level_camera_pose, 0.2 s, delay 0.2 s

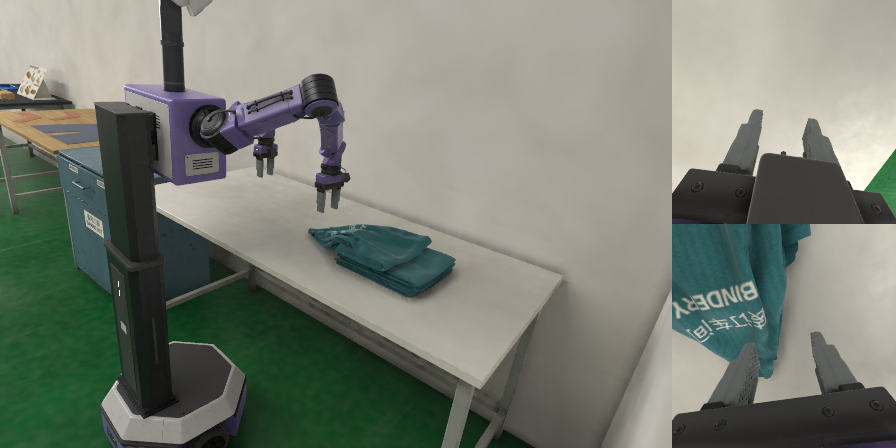R 18 523 1417, 1 100 -1, -71 0 -71, 56. L -253 524 1765, 0 100 0, -62 0 -79, 46. Base. Camera 696, 3 38 92, 100 -9 0
R505631604501600499429500429056 L437631691500600500438500421046 B500500500

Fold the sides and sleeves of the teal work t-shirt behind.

R505631604501600500429500429056 B500500542
